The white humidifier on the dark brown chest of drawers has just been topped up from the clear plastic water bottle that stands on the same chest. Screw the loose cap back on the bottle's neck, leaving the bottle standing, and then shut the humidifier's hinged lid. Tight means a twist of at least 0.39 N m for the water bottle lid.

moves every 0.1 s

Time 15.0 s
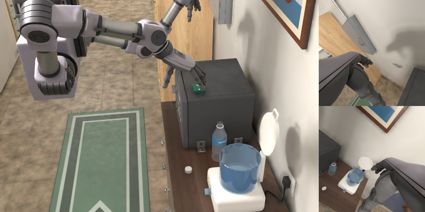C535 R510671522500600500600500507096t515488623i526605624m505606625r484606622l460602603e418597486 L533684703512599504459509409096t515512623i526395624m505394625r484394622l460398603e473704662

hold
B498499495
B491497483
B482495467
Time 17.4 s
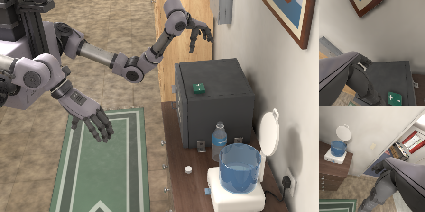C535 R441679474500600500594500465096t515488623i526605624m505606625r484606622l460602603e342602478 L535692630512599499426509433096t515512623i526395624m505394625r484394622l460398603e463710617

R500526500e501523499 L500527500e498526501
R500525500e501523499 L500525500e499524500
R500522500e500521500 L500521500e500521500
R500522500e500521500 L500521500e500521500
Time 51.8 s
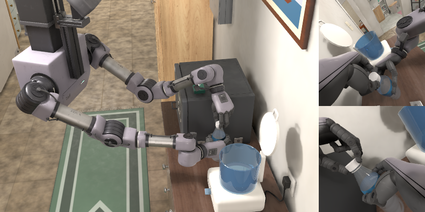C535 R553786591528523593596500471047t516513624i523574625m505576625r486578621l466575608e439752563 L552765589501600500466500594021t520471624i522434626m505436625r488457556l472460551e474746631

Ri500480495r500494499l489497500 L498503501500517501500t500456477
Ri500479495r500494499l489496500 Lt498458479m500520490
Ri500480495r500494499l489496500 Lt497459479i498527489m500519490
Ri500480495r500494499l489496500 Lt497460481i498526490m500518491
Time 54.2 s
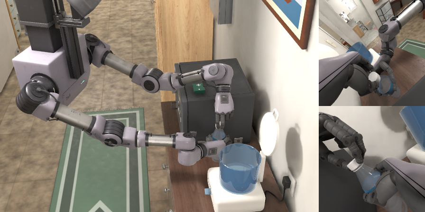C535 R554787593529524593596499471041t515516623i523571624m505574624r486578621l466577608e439753564 L552766589502600499509501600022t517471624i522433626m505435625r488457556l472460551e481734633

Ri500484496r500493499l489492500 Lt495461481m500521490
Rt501531492i500488497m500492498r500495500l494496501 Lt496470488i498521493m500516493
Rt500511498i500496499m500497499r500498500l497498501 Lt498489497i500507498m500506498
Rt500499500i500500499m500501500r500501500l500500501 Lt501500500i500499500m500499500
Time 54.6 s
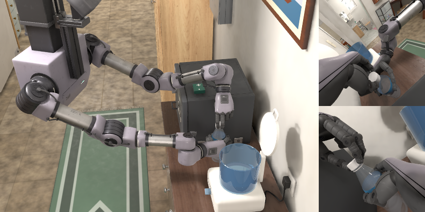C535 R554787593529524593596499471043t515515623i523571625m505574624r486578621l465579608e439753564 L552766589501600499509501600023t517472624i522432626m505435625r488457556l472460551e481734633

Ri500501500l500500499 Lt500501500
Rt500501500m500501500l500500499 Lm500499500
Rt500502500i500501500m500501500r500501500l500501500 L499502502501501501500t499501500i500501500
Rt500501500i500503500m500503500r500503500l500502500 Lt499503500i500499500m500497500
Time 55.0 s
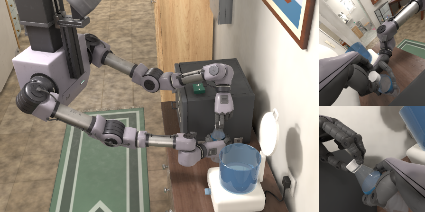C535 R553787592527523593596500472048t515511624i523573624m505576625r486580621l465580608e439752563 L552766589501600499511501599027t517473624i523429626m505433625r488457556l472460551e481733633

Rt500498500i501509500m500507500r499507500l499506501 Lt499507500i500496499m500493500r500501503l500501502
Rt500495500i501513500m500510500r499510500l499506501 Lt499509500i501492499m500489500r500502506l500502505
Rt500491501i501513501m500511501r499511500l498507501 Lt499509500i501491499m500488500r500503507l501502506
Rt500490501i501511501m500511501r499511500 Lt499506500i500496500m500495500r500502506l500501505
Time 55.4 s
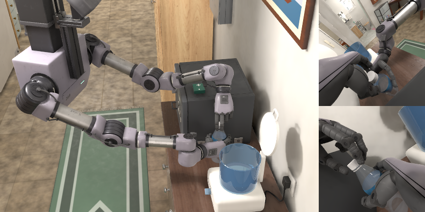C535 R553787592527523593596500472069t515504624i524588625m505588625r485592621l463589609e439752562 L552766590501600500511500599047t516483624i523420625m505420625r489460562l473462557e482733633

Rt500492500i501509500m500510500r499509500l499507498 Lr500501504l500500503
Rm500506500r500505500 Lm500502500l500500502
Rt500498500i500503500r500501500 Li500501500
R500500499r500498500l500501500 Lr500500501
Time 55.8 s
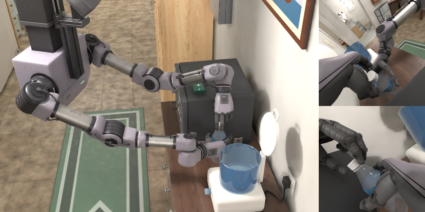C535 R553787592527523593596500472082t515498624i525595625m505596625r485598621l462594607e440752562 L552766590500600500511500599048t515485624i523421625m505421625r489460565l473462559e482733633

R498499495501499500500r500497500l500499501 L499496501501501501500
R496497488502499501500l500499500 L498490502501502502500
R493494476 L499477501
R490489467500499499500l500501500 L500464501498500500500
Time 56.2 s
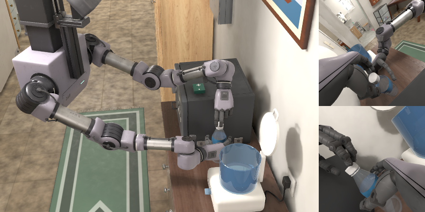C535 R551785585526522594596501473082t515498624i525595625m505596625r485595621l462594607e438755560 L551759590499600501513500599048t515485624i523422625m505422625r489460566l473462559e483730633

R489475469496495496500l500499501 L500450504494499497500
R490458477491492493500l500499501 L501444510490498495500t500502500i500498500m500498500
R493444491485490491500l500499500 L501447521489496494500t500505500i500495500m500495500
R495437499480489490500l500501500 L500454533488493495500t500508500i501492500m500492500
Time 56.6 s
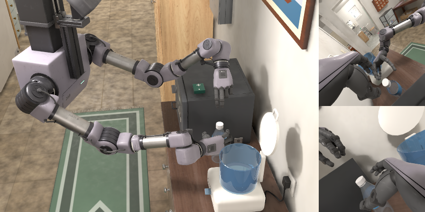C535 R547770577519532593598490483082t515498624i525595625m505596625r485595621l462593608e435758557 L552739594506599489510510599052t515487624i524419625m505420625r489460566l473462559e485730638

R495435497475490490500 L498465544489491495500t500510500i501490500m500490500
R494437488473492491500t500501500i500498500m500499500r500497500l501497501 L496474551491490495500t500511500i501489500m500489500
R493443474473497494500t500505500i500495500m500495500r501494500l502493502 L491482555494489496500t500512500i501489500m500489500
R493451463475502497500t500508500i499492500m500492500r501491500l502492502 L488488557497488496500t500510500i501491500m500491500
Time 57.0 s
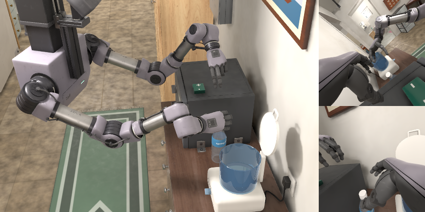C535 R544743568517566574597475500076t515501625i525591625m505593625r485591621l463588609e441750558 L550726617517596478495523597083t515502624i525404626m505405626r489460566l473462559e485739657

R492458455477506499500t500510500i499490500m500490500r501494500l501493501 L485493559499487495500
R492465450480508501500t500505500i500495500m500495500r501494500l501496500 L482496558501487495500
R492472447483510502500t500504500i500495500m500495500r500495500 L481497554503487494500
R491474444485511502500t500504500m500496500 L481496549505487493500
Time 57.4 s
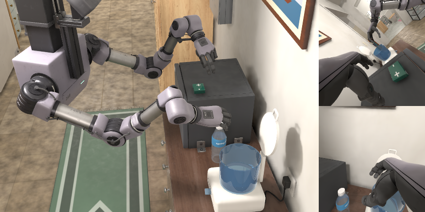C535 R541729546524583550597476495060t515509625i524583625m505584626r486583621l465582610e445742551 L543724641530594485478522595090t515506624i525401626m505401625r489460566l473462559e479746685

R490476444487511501500t500501500i500499500m500499500 L482495540506489492500
R490478444489512501500t500512499i500494499m500497499 L486494528505491492500
R490477445490511500500t500501500i500499500m500499500 L492495517503494494500
R489474445490510499500t500507500i500496500m500497500 L496496511502496496500
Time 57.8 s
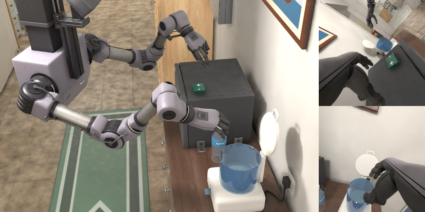C535 R536719522530590532595474483051t515515624i523580625m505582625r486582621l465582609e446736541 L538722653541591495469519593090t515506624i525401626m505401625r489460566l473462559e471745704

R489473448490508498500t500496500i500503500m500500501
R490471452490507496500i500502500m500501500 L500499502501500499500
R493471464491503495500m500501500 L500500500
R495473475491500495500
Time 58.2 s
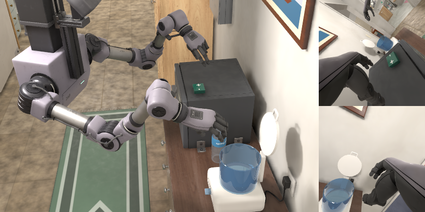C535 R533709504536591518592468479054t515513624i524581625m505582626r486582621l465582609e445729530 L538721653542590496469519593090t515506624i525401626m505401625r489460566l473462559e470745706

R497480485493499496500
R498486493496499497500
R500494498498499498500
hold
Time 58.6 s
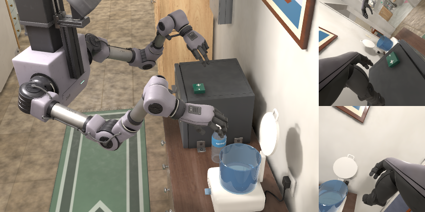C535 R532702500540591512591462483055t515512624i524582625m505582626r486582621l465582609e445726528 L538721653542591496469519593090t515506624i525401626m505401625r489460566l473462559e470745706

R500500500
hold
B501500501
B509502511
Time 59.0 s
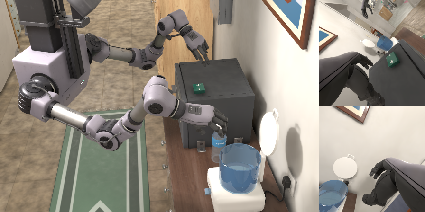C535 R533702500540591512591462483055t515512624i524582625m505582626r486582621l465582609e445726528 L538721654542591496469519593090t515506624i525401626m505401625r489460566l473462559e470745706

B523506528
B538510546
B547513556
B547514557
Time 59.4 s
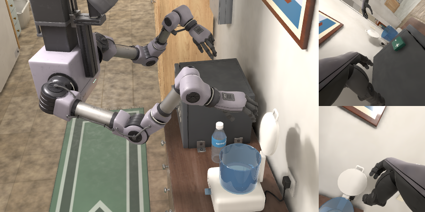C535 R559702518539591517592462494055t515512624i524582625m505582626r486582621l465582609e469726535 L546721671543590501458519589090t515506624i525401626m505401625r489460566l473462559e473745715

R500500500 B538511546
B525507530
hold
hold
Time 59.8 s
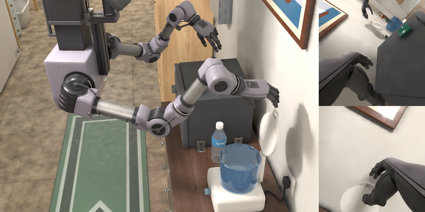C535 R581702535537591521592462503055t515512624i524582625m505582626r486582621l465582609e489726544 L553721686542590505450519584090t515506624i525401626m505401625r489460566l473462559e475745723

hold
hold
hold
hold
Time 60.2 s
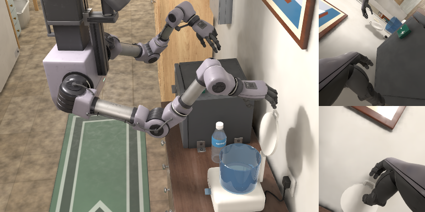C535 R579702534537591521592462503055t515512624i524582625m505582626r486582621l465582609e488726543 L552721685542591505450519585090t515506624i525401626m505401625r489460566l473462559e475745723

R507502500
R516506501
R527513502
R531521502
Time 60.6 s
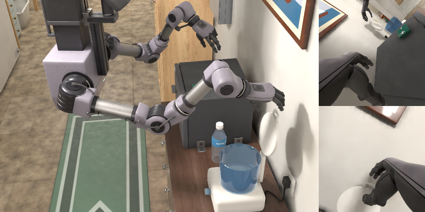C535 R586705534537591521592462503055t515512624i524582625m505582626r486582621l465582609e489723544 L552721685542591505450519585090t515506624i525401626m505401625r489460566l473462559e475745723

R521531501
R506540500
R492539500
R485530499
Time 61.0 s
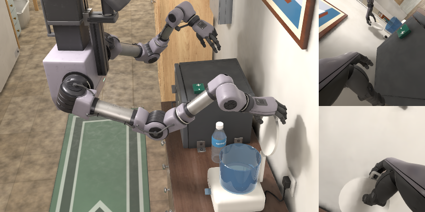C535 R589720535537591521592462503055t515512624i524582625m505582626r486582621l465582609e487731545 L552721685542591505450518585090t515506624i525401626m505401625r489460566l473462559e475745723

R479516498
R473507498
R466502498
R460502497
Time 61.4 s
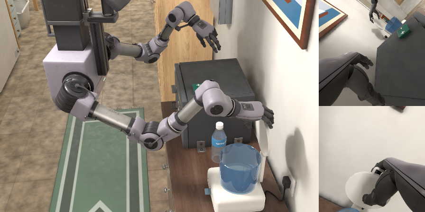C535 R576724534537590520592461503055t515512624i524582625m505582626r486582621l465582609e481743544 L552721685542591505450519585090t515506624i525401626m505401625r489460566l473462559e475745723

R456506497
R454511497
R454519497
R457525497
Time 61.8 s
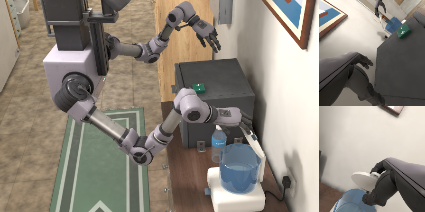C535 R559728533538590520592461503055t515512624i524582625m505582626r486582621l464583609e471757539 L552721685542591505450519585090t515506624i525401626m505401625r489460566l473462559e475745723

R461531497
R465536497
R473538498
R479538498
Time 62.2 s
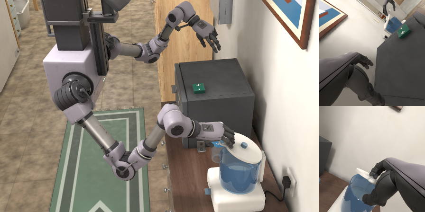C535 R543745532537591520592461503055t515512624i524582625m505582626r486582621l464583609e454770533 L552721685542591505450519585090t515506624i525401626m505401625r489460566l473462559e475745723

R487532499
R492527499
R497522500
R499518500m500499499
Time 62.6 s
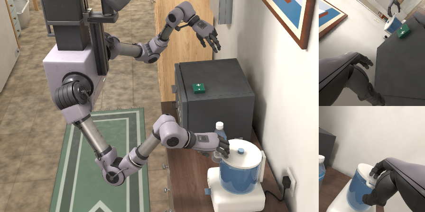C535 R540755531537591520592462503055t515512624i524582625m505582625r486582621l464583609e443776532 L552721685542591505450519585090t515506624i525401626m505401625r489460566l473462559e475745723

R500515500
R500512500
R500507500
R500504500m500500501
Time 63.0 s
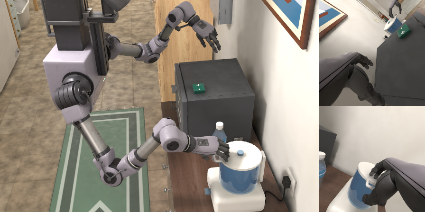C535 R540759531538590520592461503055t515512624i524582625m505582624r486582621l464582609e440778533 L552721685542591505450519585090t515506624i525401626m505401625r489460566l473462559e475745723

hold
hold
R499498500
R497491499t500498500i500502500m500502502r500502500l500501500
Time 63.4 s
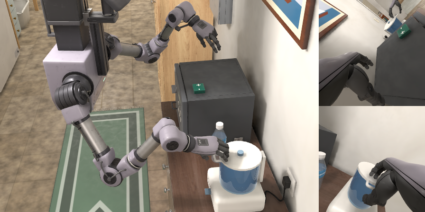C535 R540758531537591520592461503055t515512624i524582625m505582625r486582621l464583609e440778533 L552721685542591505450519585090t515506624i525401626m505401625r489460566l473462559e475745723

R494478498t500495500i500505500m500505501r500505500l499505500
R491467496t500491500i501508500m500508500r499508500l498508499
R486460494t500489500i501510500m500510499r499510500l498508498
R482458493l499505498
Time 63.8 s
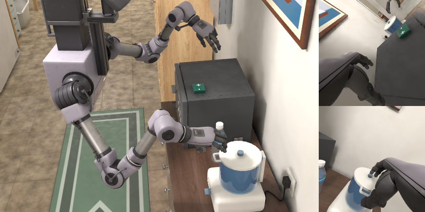C535 R536746530537591520592462503071t515504624i524590625m505590626r485590621l463590608e443774526 L552721685542591505450519585090t515506624i525401626m505401625r489460566l473462559e475745723

R481460492
R482464493
R487473495l500501500
R492483497
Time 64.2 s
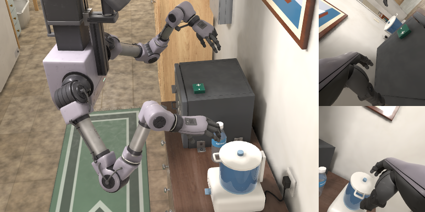C535 R529731527537591520592462503079t515499624i525594625m505594625r485594621l462593607e444765512 L552721685542591505450519585090t515506624i525401626m505401625r489460566l473462559e475745723

R496493499
R499498500
hold
hold
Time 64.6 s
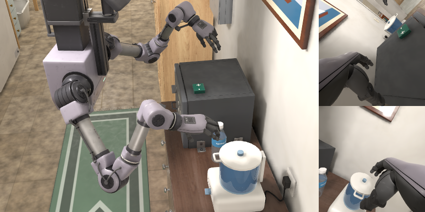C535 R528730527537591521592462503080t515499624i525594625m505594625r485594621l462594607e444764510 L552721685542591505450519585090t515506624i525401626m505401625r489460566l473462559e475745723

R500500500
hold
hold
hold
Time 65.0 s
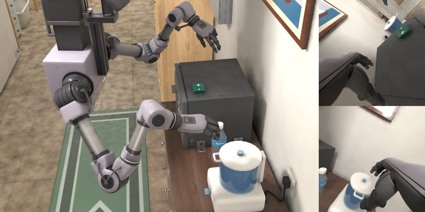C535 R528730527537591521592462503080t515499624i525594625m505594625r485594621l462594607e444764510 L552721685542591505450519585090t515506624i525401626m505401625r489460566l473462559e475745723

hold
hold
hold
hold
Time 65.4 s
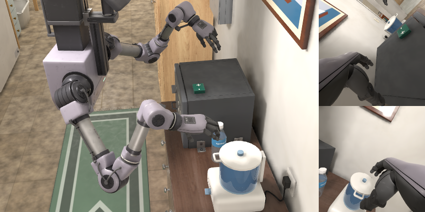C535 R528730527537591521592462503080t515499624i525594625m505594625r485594621l462594607e444764510 L552721685542591505450519585090t515506624i525401626m505401625r489460566l473462559e475745723

hold
hold
hold
hold
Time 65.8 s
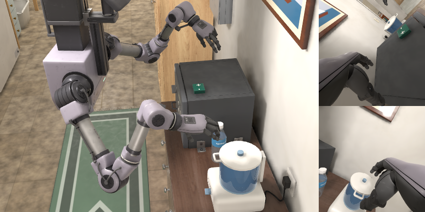C535 R528730527537591521592462503080t515499624i525594625m505594625r485594621l462594607e444764510 L552721685542591505450519585090t515506624i525401626m505401625r489460566l473462559e475745723

done
